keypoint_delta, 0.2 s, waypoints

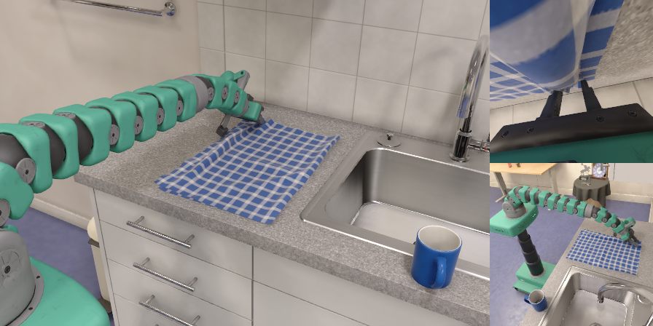R 23 693 1415, 37 66 66, -87 -1 49, 36. Camera 713, 0 51 86, 100 1 0

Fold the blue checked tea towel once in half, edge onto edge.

R497483494500500501500500501
